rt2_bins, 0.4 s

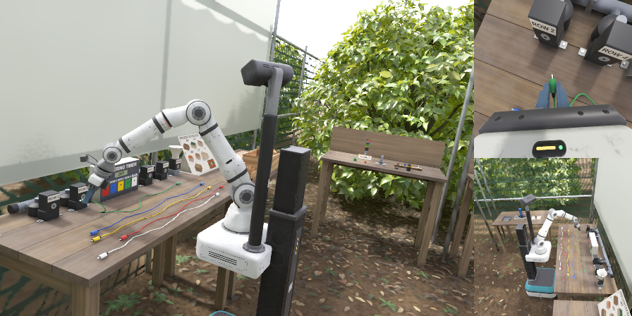R 574 386 96, 37 21 -91, 50 -87 1, 12. Base. Camera -535 1355 620, 42 -88 -21, -89 -45 11

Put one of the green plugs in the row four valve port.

0 150 81 118 128 128 58 255 128 128 128
